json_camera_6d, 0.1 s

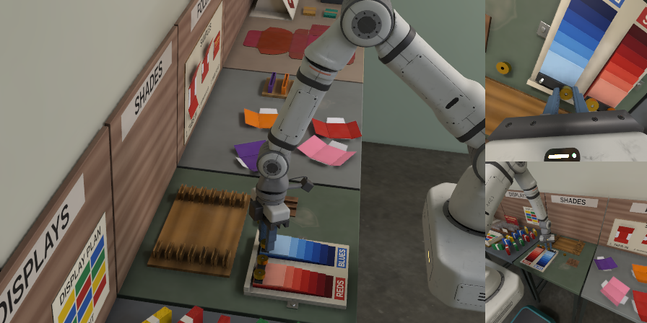R 56 187 1688, -6 86 51, 41 49 -77, 24. Base. Camera 1067, 5 -86 -51
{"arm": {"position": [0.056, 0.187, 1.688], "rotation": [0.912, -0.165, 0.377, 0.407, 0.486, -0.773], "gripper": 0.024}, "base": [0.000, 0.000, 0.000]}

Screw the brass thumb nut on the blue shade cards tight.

{"arm": {"position": [0.054, 0.186, 1.688], "rotation": [0.996, 0.086, -0.039, -0.077, 0.507, -0.859], "gripper": 0.000}, "base": [0.000, 0.000, 0.000]}
